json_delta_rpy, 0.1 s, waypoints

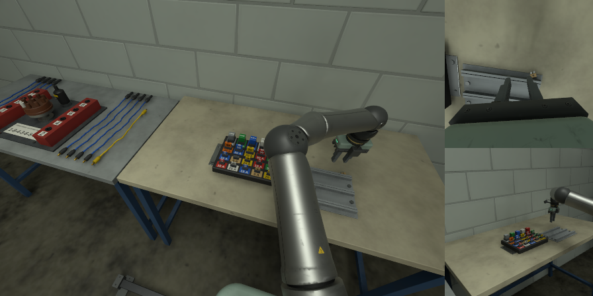R 655 -124 83, 11 2 -99, 22 -98 0, 34. Base. Camera 10 173 688, 67 20 -71, 28 -96 0

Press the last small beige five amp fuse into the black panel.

{"arm": {"position": {"x": 4.9, "y": -35.0, "z": -24.9}, "rotation": {"roll": -0.1, "pitch": 0.4, "yaw": 0.4}}, "base": {"forward": 0.0, "left": -0.5, "turn_left": 0.0}}
